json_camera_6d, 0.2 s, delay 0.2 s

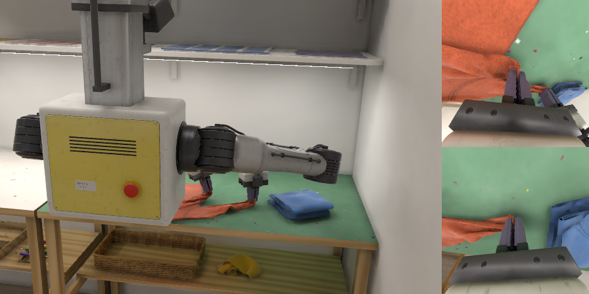R 116 182 1615, -3 96 29, 94 -7 33, 3. L -50 150 1640, 27 92 29, 87 -36 34, 4. Base. Camera 1456, 3 -96 -29
{"right": {"position": [0.116, 0.182, 1.615], "rotation": [-0.334, -0.282, 0.900, 0.942, -0.072, 0.327], "gripper": 0.003}, "left": {"position": [-0.050, 0.150, 1.640], "rotation": [-0.420, -0.157, 0.894, 0.866, -0.362, 0.344], "gripper": 0.004}, "base": [0.000, 0.000, 0.000]}

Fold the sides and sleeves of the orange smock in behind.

{"right": {"position": [0.115, 0.181, 1.616], "rotation": [-0.335, -0.282, 0.899, 0.942, -0.072, 0.329], "gripper": 0.000}, "left": {"position": [-0.068, 0.120, 1.646], "rotation": [-0.169, -0.248, 0.954, 0.958, -0.267, 0.101], "gripper": 0.006}, "base": [0.000, 0.000, 0.000]}
